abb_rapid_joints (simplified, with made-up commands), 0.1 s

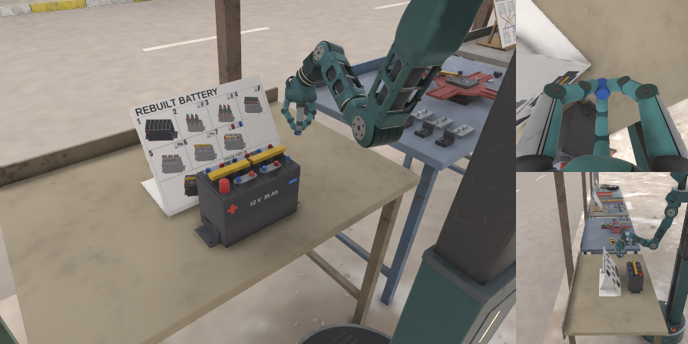R joints 16 13 101 24 -81 144, 498 -72 141, 1 -1 -100, -92 -40 -1, 15, tips 0 -15 151, 13 8 152, -15 9 151. Torso joints 828. Base. Camera -262 576 664, 68 -45 -57, -55 -84 1
MoveAbsJ [15.6,12.8,101.3,23.8,-80.8,144.1], v10, fine, tool0;
g_MoveTo 15.0;
Set_thumb [0.0,-14.5,151.1];
Set_index [13.4,7.7,151.5];
Set_middle [-15.0,8.6,151.1];
Set_torso [827.7];
Set_base [0.0,0.0,0.0];

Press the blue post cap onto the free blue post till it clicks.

MoveAbsJ [13.4,9.0,112.3,27.1,-90.4,142.6], v500, fine, tool0;
g_MoveTo 32.0;
Set_thumb [0.0,16.9,128.4];
Set_index [-25.1,-14.5,114.6];
Set_middle [23.4,-14.0,116.0];
Set_base [0.1,0.0,0.0];
